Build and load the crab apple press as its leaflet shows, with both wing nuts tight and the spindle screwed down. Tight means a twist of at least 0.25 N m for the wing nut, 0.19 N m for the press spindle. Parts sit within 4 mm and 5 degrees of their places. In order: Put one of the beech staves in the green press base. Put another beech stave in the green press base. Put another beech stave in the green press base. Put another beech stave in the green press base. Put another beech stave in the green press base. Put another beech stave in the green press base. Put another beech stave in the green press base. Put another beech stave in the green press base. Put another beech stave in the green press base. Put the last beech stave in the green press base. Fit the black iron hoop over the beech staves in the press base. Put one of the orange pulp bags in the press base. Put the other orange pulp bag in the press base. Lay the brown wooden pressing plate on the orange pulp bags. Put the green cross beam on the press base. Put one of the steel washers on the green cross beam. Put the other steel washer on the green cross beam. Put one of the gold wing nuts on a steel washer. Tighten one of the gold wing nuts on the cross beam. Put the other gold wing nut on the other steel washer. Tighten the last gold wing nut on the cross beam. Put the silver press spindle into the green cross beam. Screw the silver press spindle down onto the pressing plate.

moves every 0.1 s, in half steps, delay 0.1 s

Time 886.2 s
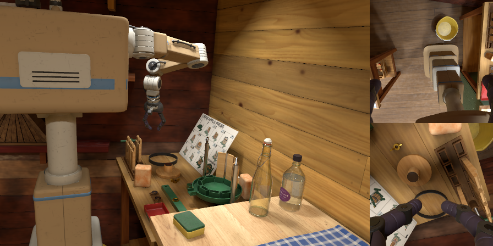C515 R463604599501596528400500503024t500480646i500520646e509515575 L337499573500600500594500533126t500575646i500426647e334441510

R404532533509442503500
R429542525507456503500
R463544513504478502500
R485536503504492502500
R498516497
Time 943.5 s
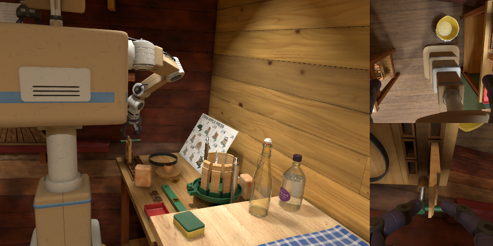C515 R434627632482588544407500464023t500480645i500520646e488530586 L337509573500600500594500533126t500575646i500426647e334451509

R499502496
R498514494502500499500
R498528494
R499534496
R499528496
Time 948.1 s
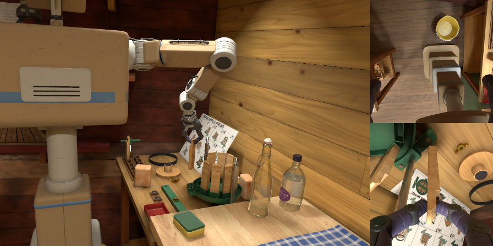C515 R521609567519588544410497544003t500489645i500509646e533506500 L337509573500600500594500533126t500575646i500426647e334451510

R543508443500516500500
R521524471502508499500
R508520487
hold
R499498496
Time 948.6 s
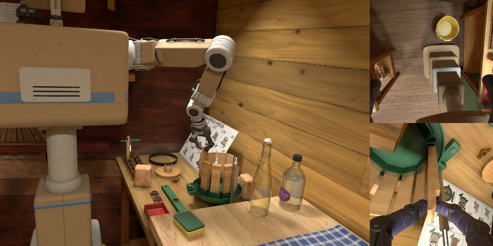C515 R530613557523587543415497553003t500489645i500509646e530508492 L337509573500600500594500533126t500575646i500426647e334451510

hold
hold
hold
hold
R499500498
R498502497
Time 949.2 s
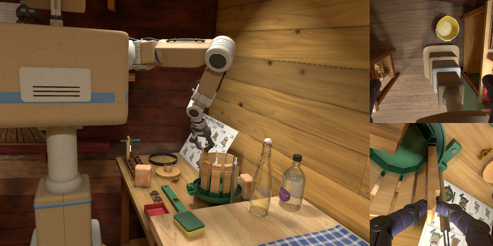C515 R530613556524587543415497553003t500489645i500509646e530508492 L337509573500600500594500533126t500575646i500426647e334451510

R499504496
R499506496
R498508497
R498508497
R499508498498500501500
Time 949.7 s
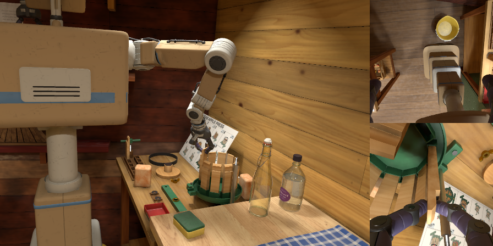C515 R530616556524587543415497553003t500489645i500509646e530510493 L337509573500600500594500533126t500575646i500426647e334451510

R499508498
R501508497
R501508497
R501508497
R499506498e500514500
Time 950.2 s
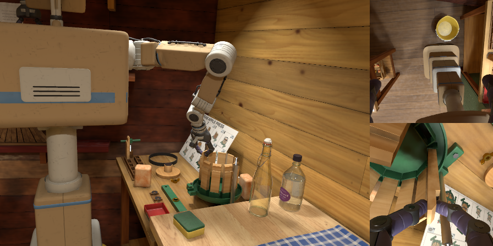C515 R530619556523588542415497553003t500489645i500509646e531513494 L337509573500600500594500533126t500575646i500426647e334451510

R498508497e497514492
R499508496e497514492
R499508496e498512494
R498504497e499510498
Re500504500
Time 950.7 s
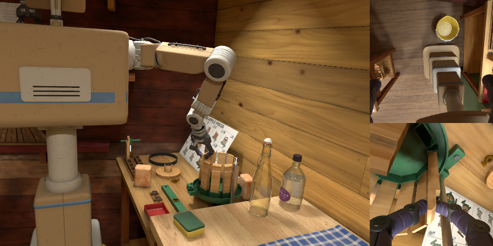C515 R530622556523588542415497553003t500489645i500509646e530516492 L337509573500600500594500533126t500575646i500426647e334451510

R499498498
hold
Rt500517491i500474485
Rt500508497i500487495
Rt500499500i500501500
Rt500497500i500502500
Rt500496500i500504500
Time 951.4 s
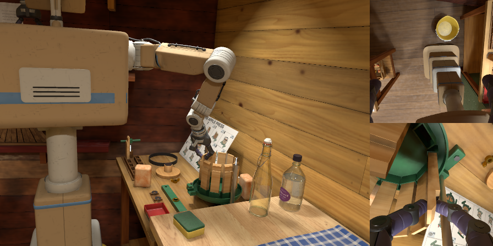C515 R530622556523588542415497553007t500487645i500511647e530517492 L337509573500600500594500533126t500575646i500426647e334452510

Rt500492500i500509500
hold
Rt500496500
Ri500502500
hold
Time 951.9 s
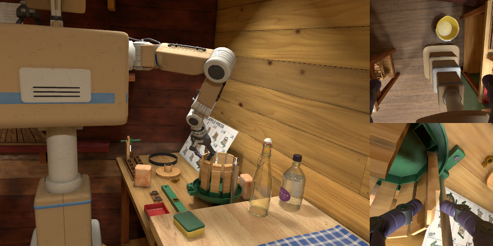C515 R530622556523588542415497553024t500479645i500520647e530517492 L337509573500600500594500533126t500575646i500426647e334452510

hold
Rt500500501
R498496497
R498482497
R499462498
R488442508500496500500
R470430523500492500500
R445448543500486500500e512474542
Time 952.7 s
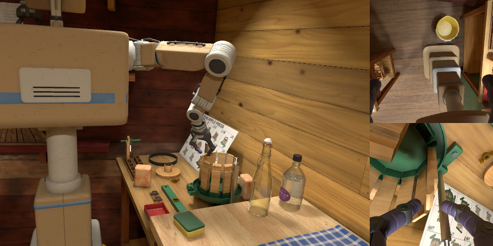C515 R528613558522588542414497551024t500479646i500520647e531507494 L337509573500600500594500533126t500575646i500426647e334452510

R422480564500480500500e524512576
R410498577500476500500e528530607
R408504581500476500500e521534624
R408502578500476500500e510530634
R409502576500476500500e494530638
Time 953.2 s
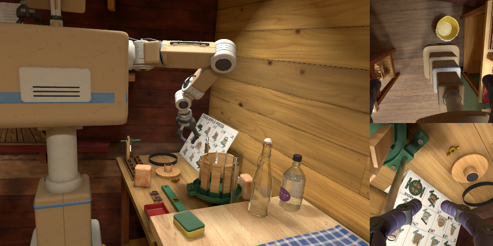C515 R507610577514588546406497534024t500479646i500520647e536512522 L337509573500600500594500533126t500575646i500426647e334451510

R406502575500476500500e478532637
R407502577501476497500
R407502577501476497500
R409502576500476500500
R408502578500476500500
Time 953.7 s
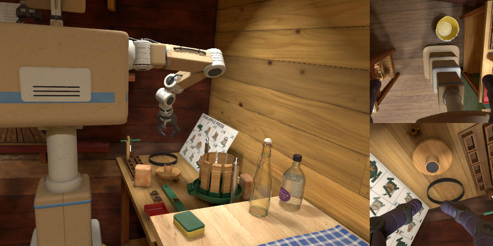C515 R482611599504588548401498511024t500479646i500520647e525520557 L337509573500600500594500533126t500575646i500426647e334451509

R409502576499476498500
R407500577500476500500e428504582
R407500577502474499500
R410500577502474499500
R410502574500476500500
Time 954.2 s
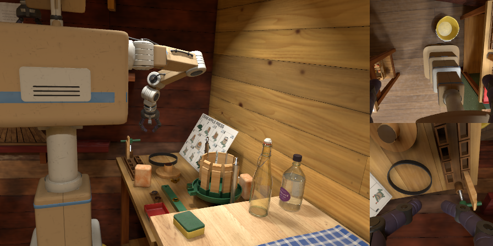C515 R457613620494588547401499488024t500479646i500520647e506522578 L337509573500600500594500533126t500575646i500426647e334451509

R409502576500476500500
R407504577502476499500
R419522569503478501500e416514537
R433546554503482501500e422530525
R458554534503488501500e440538512
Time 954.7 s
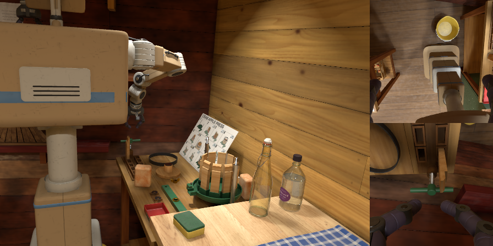C515 R433617641484588545405500468024t500479646i500520647e485527588 L336509573500600500594500533126t500575646i500426647e334451509

R484548511
R498530501
R502514496
hold
hold
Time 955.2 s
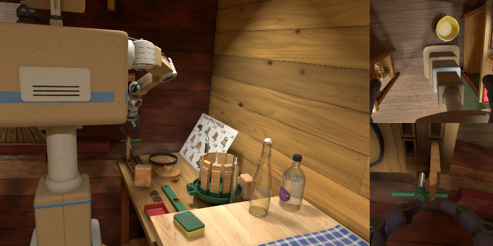C515 R429627644482588545407500464024t500479646i500520647e480532588 L337509573500600500594500533126t500575646i500426647e334451509

hold
hold
hold
R502496496
hold
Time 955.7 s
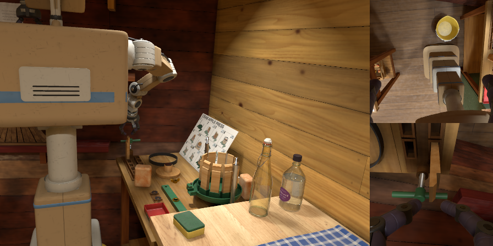C515 R430627644482588545407500464024t500479646i500520647e480532588 L337509573500600500594500533126t500575646i500426647e334451509

hold
R497512495500498500500
R495528496
R497534495
R499530496
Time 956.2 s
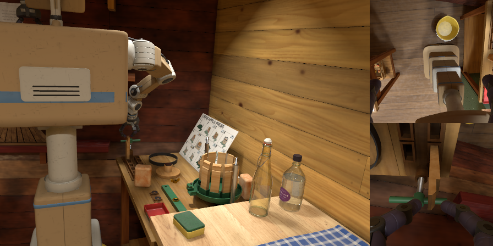C515 R429632644482588544407500463024t500479646i500520647e478535588 L337509573500600500594500533126t500575646i500426647e334451509

R498518497
hold
hold
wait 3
R499494498
hold
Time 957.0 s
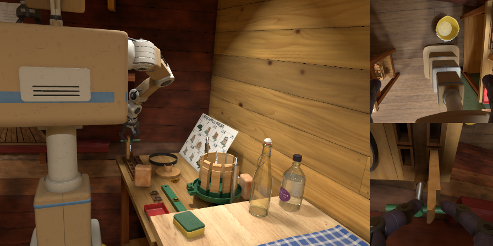C515 R429635644482588545407500463024t500479646i500520647e477537587 L337509573500600500594500533126t500575646i500426647e334451509

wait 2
Rt500506500i500495500
hold
Rt500506500i500495500
Rt500506500i500495500
Rt500506500i500495500
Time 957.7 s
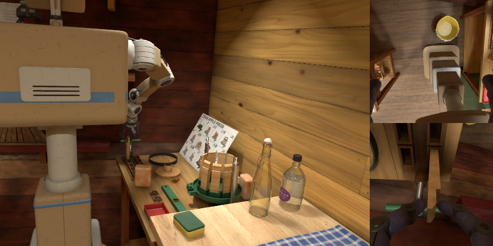C515 R429635644482588545407500463012t500486646i500515647e477537588 L337509573500600500594500533126t500575646i500426647e334451509

Rt500506500i500495500
Rt500504498i500495498
Rt500511494i500483492
Rt500518489i500472484
Rt500521488i500469482
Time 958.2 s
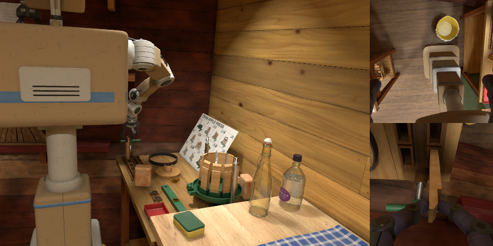C515 R429635644482588545407500463005t500491646i500512646e477537588 L337509573500600500594500533126t500575646i500426647e334451509

Rt500520489
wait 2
R498476497
R501454494
R510434486
R522424472499502498500
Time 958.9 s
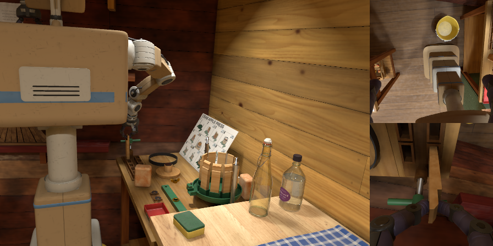C515 R429629643482588545407500463003t500491645i500512646e482532588 L337509573500600500594500533126t500575646i500426647e334451509

R544440445499506498500e562458488
R565468421500506500500e577474474
R575482411500506500500e586482462
R577486408498508501500
R575486409498508501500
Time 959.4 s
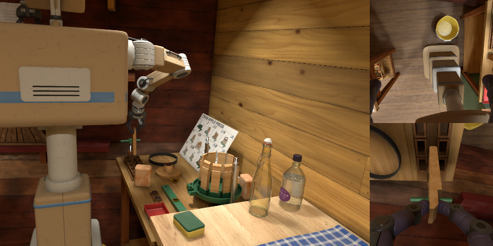C515 R444618627484587546405500468003t500491645i500512646e503525580 L337509573500600500594500533126t500575646i500426647e334451509

R577488408498508501500
R577488408500508500500
R575486409500508500500
R574486410498506501500
R575486411498506501500
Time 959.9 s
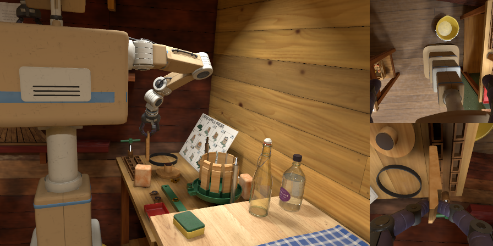C515 R465615602487587547403499475003t500491645i500512646e525522558 L337509573500600500594500533126t500575646i500426647e334451509

R575486411500508500500
R575486409500508500500e545464379
R574486410500508500500e534460374
R573486413501508502500e520458371
R577486410501506502500
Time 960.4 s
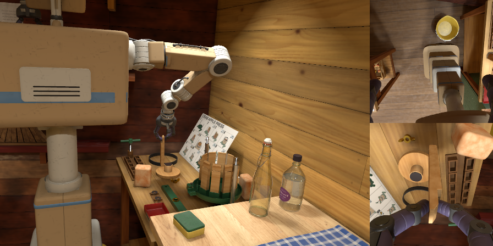C515 R486612579490588547402498483003t500491645i500512646e536512525 L337509573500600500594500533126t500575646i500426647e334451510

R577484410501506502500
R575486409500508500500
R577486410500508500500e472444400
R576486413501506502500
R581488420501506502500
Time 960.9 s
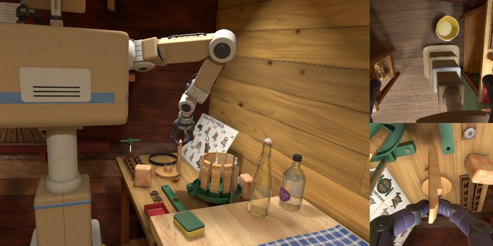C515 R507608555493588548401498489003t500491645i500512646e530497496 L337509573500600500594500533126t500575646i500426647e334451510

R588492441500506500500
R584500471
R560514488
R529526497
R510520500
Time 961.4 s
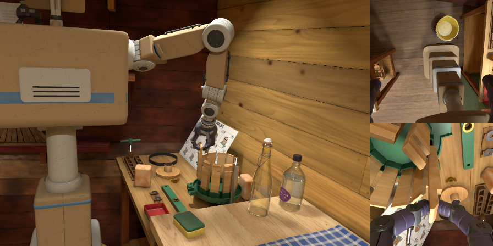C515 R527610545493587548400497492003t500491645i500512646e528496493 L337509573500600500594500533126t500575646i500426647e334451510

hold
R499498496
hold
hold
hold
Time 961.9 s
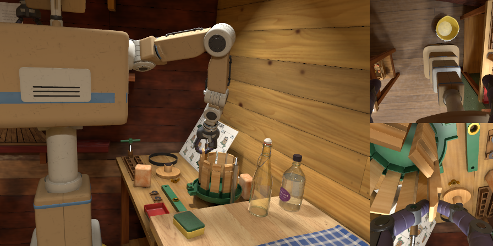C515 R528612545494587548400497492003t500491645i500512646e529497493 L336509573500600500594500533126t500575646i500426647e334451510

Rt500519490i500469482
hold
R496498498
hold
hold
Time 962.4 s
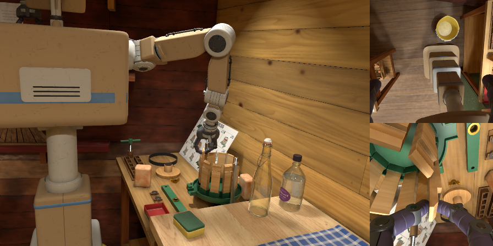C515 R528612545494587548400497492003t500491645i500512646e529497493 L337509573500600500594500533126t500575646i500426647e334451510

hold
hold
R499500496500502500500
R499504496
R498508497
R498508497
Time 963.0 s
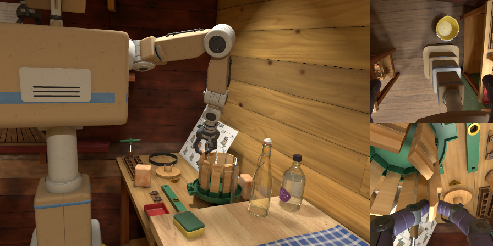C515 R528613545494588548400497493003t500491645i500512646e529498493 L337509573500600500594500533126t500575646i500426647e334451510

R498508497
R498508497
R499508498498502501500
R501508497
R501508497e500514493
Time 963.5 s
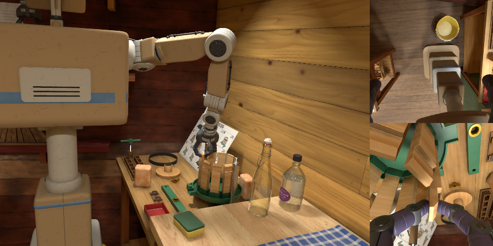C515 R528616545494588548400497494003t500491645i500512646e530501494 L337509573500600500594500533126t500575646i500426647e334451510

R499508498e498518487
R499506498e497516485
R501508497e496518483
R501508497e495520482
R498508497e496518488
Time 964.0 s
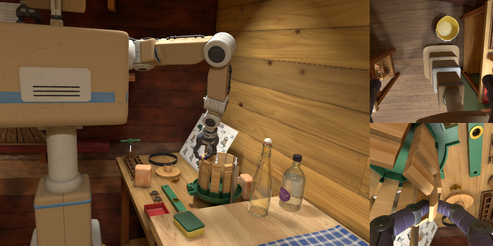C515 R528620545494588548400497494003t500491645i500512646e529506489 L337509573500600500594500533126t500575646i500426647e334451510

R498506497e496514488
R499504498e498512494
hold
hold
hold
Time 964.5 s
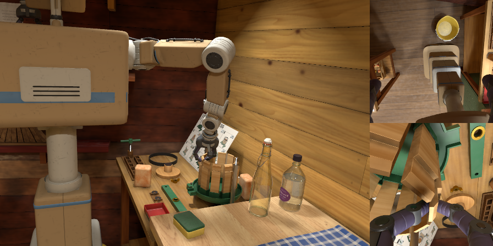C515 R528621545494588548400497494003t500491645i500512646e528508488 L337509573500600500594500533126t500575646i500426647e334451510

Rt500515493i500474486
Rt500506498i500489496
Rt500499500i500501500
Rt500497500i500503500
Rt500496500i500504500
Rt500491500i500507500
Ri500505500
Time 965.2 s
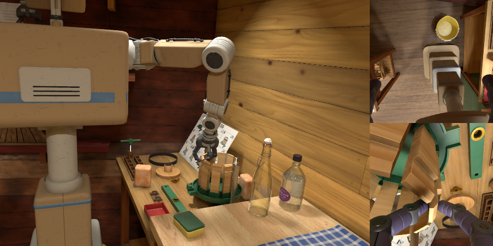C515 R528621545494588547400497494015t500485646i500516646e528508488 L337509573500600500594500533126t500575646i500426647e334451510

Rt500495500
hold
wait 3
R498494497
R498482497
R499464498
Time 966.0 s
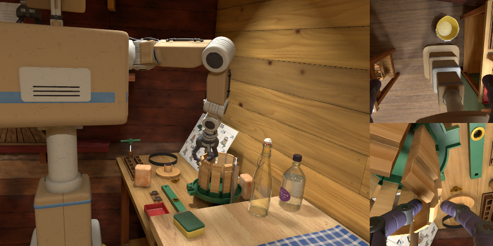C515 R528621545494588547400497494022t500480646i500519646e528507487 L337509573500600500594500533126t500575646i500426647e334451510

R499440498
R499422496e489420515
R498410497e487400538
R497404499e482394554
R497408499e472402551
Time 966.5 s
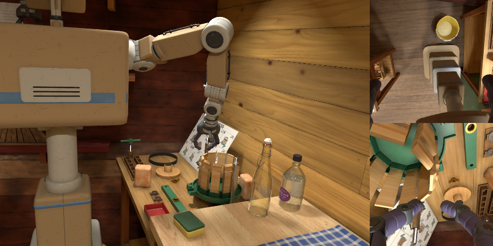C515 R528602545495588547400497494023t500480646i500520646e524484494 L337509573500600500594500533126t500575646i500426647e334451510

R499414498e466414546
R499428498e468432542
R499448498e477456533
R499470498e486476519
Re497496507
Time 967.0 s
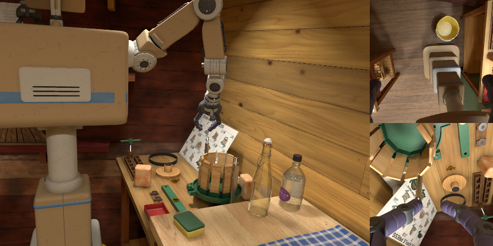C515 R528584545495588547400497494023t500480646i500520646e517468504 L337509573500600500594500533126t500575646i500426647e334451510

R501496497
R499496496
hold
R498506497e503510498 L498506497e501508502
R498520497e502526496 L498522497e501522502
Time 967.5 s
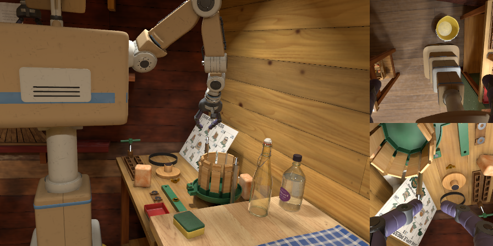C515 R528584545494588547400497494023t500480646i500520646e517468504 L337509573500600500594500533126t500575646i500426647e334452510

R499536498e502540496 L498536497e500536500
R499546498e507550495 L498548497e496542501
R498546497e507552495 L498548494e496542501
R499540496e503546498 L498540494e498540501
R499538496e502542499 L498536497e503540501
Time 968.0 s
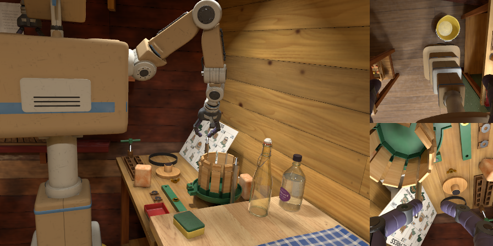C515 R528595545494588548400496494023t500480646i500520646e518480503 L337521573500600500594500533126t500575646i500426647e333462510

R499536496e501542497 L498536497e503540501
R499532498e498538497 L498534497e504540499
R499520498e490528500 L498522497e510538500
hold
hold
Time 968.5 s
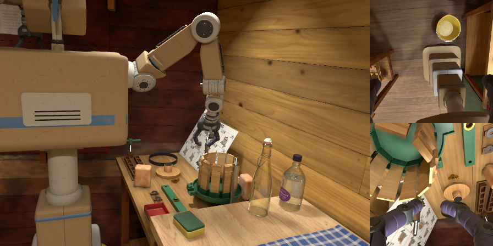C515 R528604545494588547400497494023t500480646i500520646e516488502 L336529573500600500594500533126t500575646i500426647e334471510

L499498496
hold
hold
R486506512499492498500e511504526
R473516531496486498500e521506561
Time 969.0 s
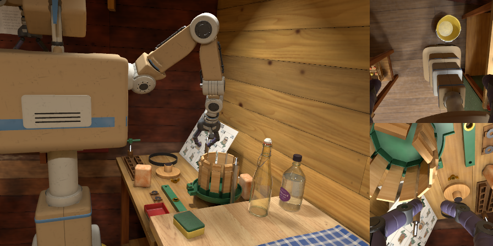C515 R528604545494588547400497494023t500480646i500520646e517488504 L337529573500600500594500533126t500575646i500426647e334471510

R459528553492478496500e527512595
R447536568490470492500e526522601
R439542577489466491500
R431546582490464490500
R432546584492462488500
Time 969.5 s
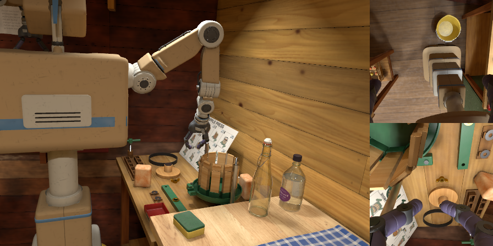C515 R515614562488592537405501468023t500480646i500520646e524495528 L337529573500600500594500533126t500575646i500426647e334471510

R432544584491462487500e521562568
R433544586491462487500
R431544587493464486500
R430546588494462485500
R432544588497462485500
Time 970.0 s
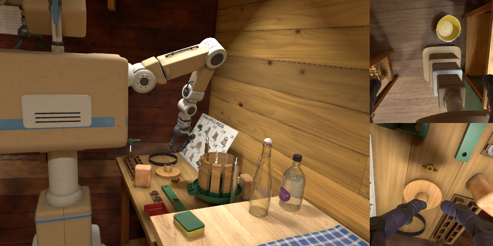C515 R497628586488596525423507437023t500480646i500520646e529518546 L337529573500600500594500533126t500575646i500426647e334471509

R437544592499464484500
R443544590497464482500e457706547
R445544589497462482500e423660568
R444544598499458481500e404606583
R454544602501458480500e402564583
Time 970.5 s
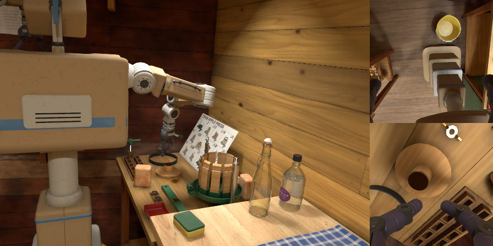C515 R481641610493598518450513414023t500480646i500520646e517561561 L337529573500600500594500533126t500575646i500426647e334471509

R466544606504460481500
R482542600505464482500
R492540591506466484500
R499536559508478490500
R503532529507490493500
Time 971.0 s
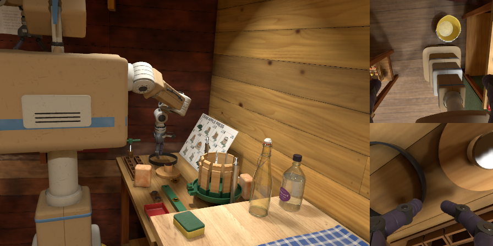C515 R475654636501598518484517403023t500480646i500520646e493568577 L337529573500600500594500533126t500575646i500426647e334471509

R505518511
R502504503
hold
hold
hold
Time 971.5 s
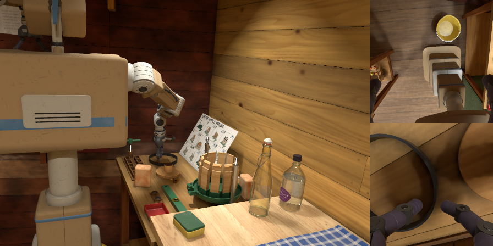C515 R475658639503598520487520403023t500480646i500520646e491569577 L337529573500600500594500533126t500575646i500426647e334471509

hold
hold
R501494497
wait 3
R499512496
R501528494
R500534493
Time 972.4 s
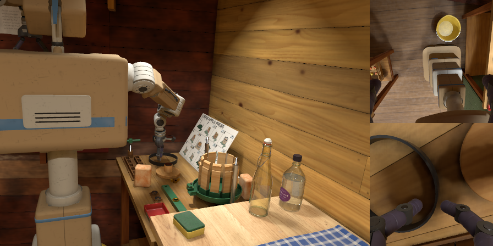C515 R476661639503598520487520403023t500480646i500520646e490570577 L337529573500600500594500533126t500575646i500426647e334471509

R498532494
R499520496
hold
hold
hold
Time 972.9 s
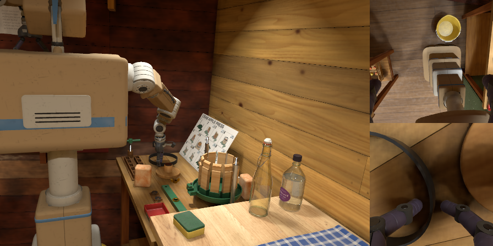C515 R476667639503598520487520403023t500480646i500520646e487572577 L337529573500600500594500533126t500575646i500426647e334471509

hold
hold
hold
R497496495
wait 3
Rt500505500i500495500
hold
Rt500505500i500495500
